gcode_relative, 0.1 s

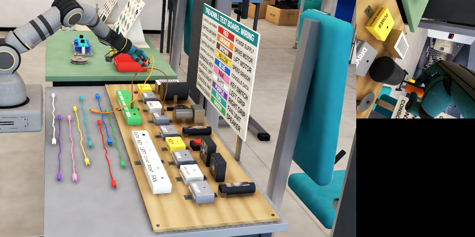R 608 281 983, 62 -47 -63, 60 80 0, 1, tips 13 29 90, 16 47 91, 5 38 52. Base. Camera 219 -1596 1542, 26 89 -38, 97 -25 7

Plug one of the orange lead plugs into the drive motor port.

G91 G1 X7.2 Y13.4 Z-16.3 A-0.3 B-0.3 C-1.0 S0.0
